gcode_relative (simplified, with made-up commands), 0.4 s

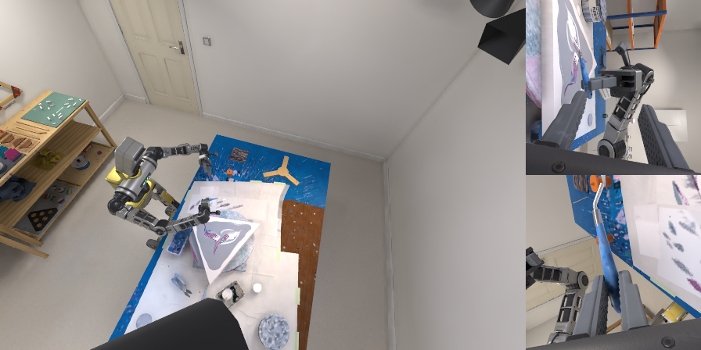R 518 32 1016, -28 79 -54, 20 -50 -84, 13. L 459 199 1095, 52 -84 -15, -19 -28 94, 54. Base. Camera 986 -613 2489, -9 55 -83, 96 27 7

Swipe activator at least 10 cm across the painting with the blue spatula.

T1 G91 G1 X-24.2 Y43.4 Z8.0 A13.4 B8.2 C1.4 S10.1
T2 G91 G1 X11.0 Y-21.5 Z-42.4 A-9.9 B11.8 C1.3 S44.8
